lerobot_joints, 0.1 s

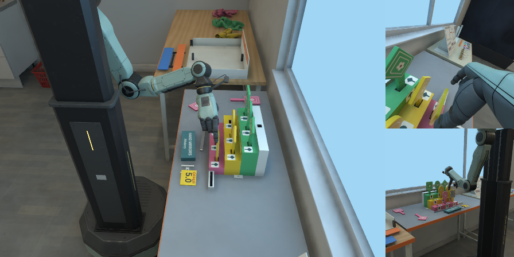R joints 98 15 100 143 95 -102, -116 -535 215, -4 -24 -97, -100 3 3, 68, tips 20 -3 149, 19 116 150, 8 53 89, -13 48 79. Torso joints 747. Base. Camera -1079 -495 994, 78 5 -63, 6 -100 -1
{"j1.pos": 97.9, "j2.pos": 15.4, "j3.pos": 99.7, "j4.pos": 142.9, "j5.pos": 95.0, "j6.pos": -101.9, "grip.pos": 59, "thumb_x.pos": 19.9, "thumb_y.pos": -3.3, "thumb_z.pos": 149.1, "index_x.pos": 19.5, "index_y.pos": 115.8, "index_z.pos": 150.2, "middle_x.pos": 8.2, "middle_y.pos": 52.6, "middle_z.pos": 89.2, "ring_x.pos": -13.3, "ring_y.pos": 48.1, "ring_z.pos": 79.3, "t1.pos": 746.7, "forward.pos": 0.0, "left.pos": 0.0, "turn_left.pos": 0.0}

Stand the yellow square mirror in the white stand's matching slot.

{"j1.pos": 98.3, "j2.pos": 19.4, "j3.pos": 94.2, "j4.pos": 143.5, "j5.pos": 98.3, "j6.pos": -105.6, "grip.pos": 59, "thumb_x.pos": 19.7, "thumb_y.pos": -3.3, "thumb_z.pos": 149.1, "index_x.pos": 19.5, "index_y.pos": 115.5, "index_z.pos": 149.8, "middle_x.pos": 8.2, "middle_y.pos": 52.5, "middle_z.pos": 88.5, "ring_x.pos": -13.3, "ring_y.pos": 48.1, "ring_z.pos": 79.4, "t1.pos": 746.7, "forward.pos": 0.1, "left.pos": 0.0, "turn_left.pos": 0.0}
